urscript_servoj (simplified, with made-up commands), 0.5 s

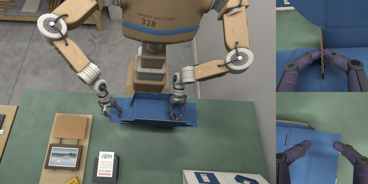R joints 101 34 -124 92 -35 -10 -126, 539 -225 57, 47 22 -86, 11 -98 -19, 40, tips 0 -29 146, 0 28 147. L joints 84 12 -121 97 -44 -70 -106, 533 131 46, 87 1 -49, 1 -100 0, 0, tips 0 7 144, 0 -6 144. Torso joints 533. Base. Camera 623 -84 824, -29 -2 -96, -7 100 1
right: servoj([1.7573, 0.5930, -2.1614, 1.6111, -0.6153, -0.1717, -2.2064])
right: rq_move(174)
right: set_thumb([0.000, -0.029, 0.146])
right: set_index([0.000, 0.028, 0.147])
left: servoj([1.4658, 0.2061, -2.1144, 1.6924, -0.7678, -1.2301, -1.8535])
left: rq_move(255)
left: set_thumb([0.000, 0.007, 0.144])
left: set_index([0.000, -0.006, 0.144])
set_torso([0.533])
set_base([0.000, 0.000, 0.0000])

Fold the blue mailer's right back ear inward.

right: servoj([1.6573, 0.4530, -2.1294, 1.1770, -0.5755, 0.0397, -2.3560])
right: rq_move(175)
left: servoj([1.4664, 0.2078, -2.1129, 1.6916, -0.7693, -1.2201, -1.8534])
left: set_thumb([0.000, -0.011, 0.134])
left: set_index([0.000, 0.020, 0.129])
set_torso([0.530])
set_base([0.000, 0.000, -0.0001])
